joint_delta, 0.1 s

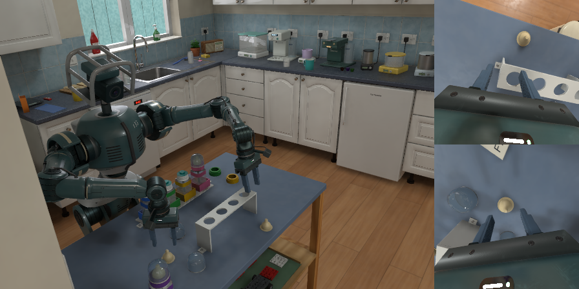R joints 102 35 -109 90 -79 79 100, 507 -167 77, 0 1 -100, -75 -67 0, 56. L joints 103 34 -102 75 94 -80 -138, 594 214 133, 19 1 -98, 4 -100 0, 56. Torso joints 373. Base. Camera 1288 -745 867, -61 67 -42, 76 65 -6

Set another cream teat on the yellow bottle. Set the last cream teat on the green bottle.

R490496497495493489501500 L475410485363502541457500
